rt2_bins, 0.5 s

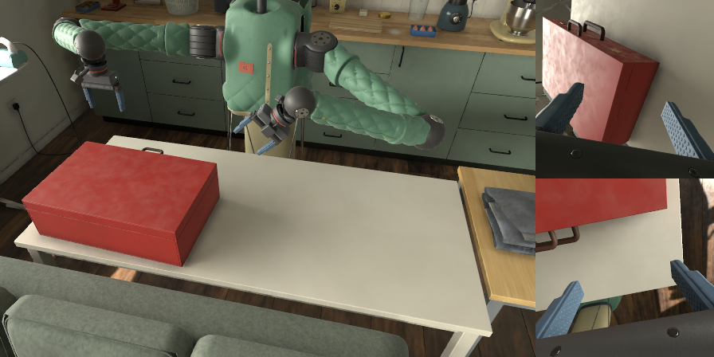R 575 -426 1073, 0 0 -100, 0 -100 0, 100. L 654 93 1059, 1 -71 -71, -1 71 -71, 90. Base. Camera 1633 355 1739, -76 -16 -64, -21 98 1

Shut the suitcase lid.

1 128 128 128 128 128 128 23 128 128 128 128 128 128 47 128 128 128
